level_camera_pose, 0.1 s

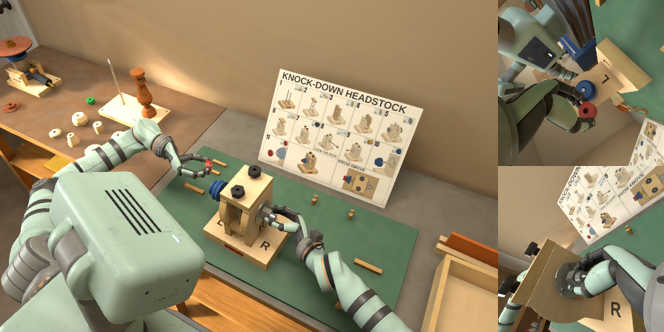R 26 761 535, -92 -6 39, 35 34 88, 21, tips 13 22 104, 20 55 105, 6 56 105. L -142 748 691, 99 16 3, -4 3 100, 25, tips 13 -19 104, 20 -57 106, 5 -56 105. Base. Camera 908, -2 74 68, 100 3 0
R507690384408494539535534588021t500500500i500500500m500500500 L464687423599516503496503600025t500500500i500500500m500500500 B500500500

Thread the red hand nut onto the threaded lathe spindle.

R506691384408493539535534588005t499516495i499495499m500492497 L463688419599504486515488598011t501484495i499510498m500508497
